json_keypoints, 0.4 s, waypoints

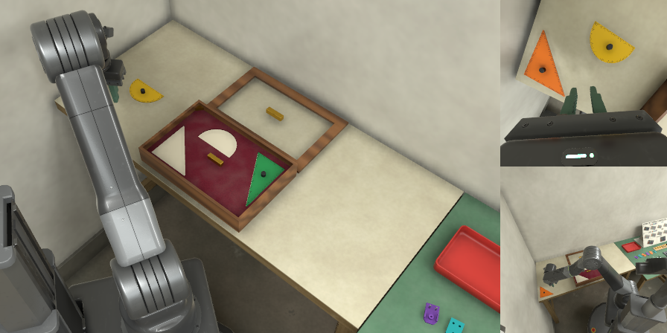R 29 596 62, 4 9 -100, 93 -36 1, 24. Base. Camera 109 -518 1148, 16 59 -79, 97 -25 0
{"arm": {"points": [24.2, 585.8, 181.7, 8.5, 604.0, 62.0, 50.0, 588.2, 62.4]}, "base": [0.0, 0.0, 0.000]}

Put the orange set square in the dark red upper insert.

{"arm": {"points": [-44.6, 650.5, 162.7, -62.1, 669.1, 43.3, -18.9, 658.7, 43.6]}, "base": [-0.2, 0.1, 0.000]}
